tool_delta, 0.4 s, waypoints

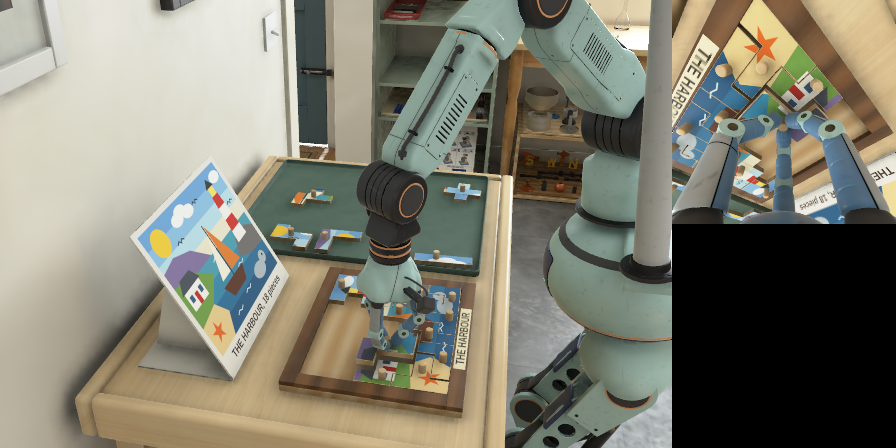R 73 675 872, 0 100 0, -100 0 -2, 7, tips 0 -12 146, 9 5 146, -10 6 146. Base. Camera 729, 0 48 88, 100 1 0

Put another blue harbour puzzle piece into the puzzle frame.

R499499504499500499493t500507496i490495494m510494494 B500500500
